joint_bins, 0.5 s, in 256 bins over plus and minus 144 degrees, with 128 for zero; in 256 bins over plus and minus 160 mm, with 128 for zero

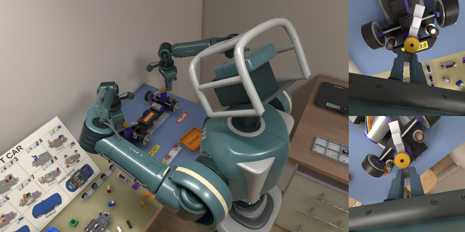R joints 103 43 -110 78 -79 82 -31, 547 -291 129, 0 -1 -100, 89 -46 0, 12. L joints 106 9 -118 66 116 -75 112, 553 49 128, 0 0 -100, -89 45 0, 12. Torso joints 432. Base. Camera -125 494 938, 45 -55 -70, -80 -60 -4

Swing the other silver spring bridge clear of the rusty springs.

127 127 129 127 128 128 119 54 128 129 127 130 128 129 137 56 128 128 128 128
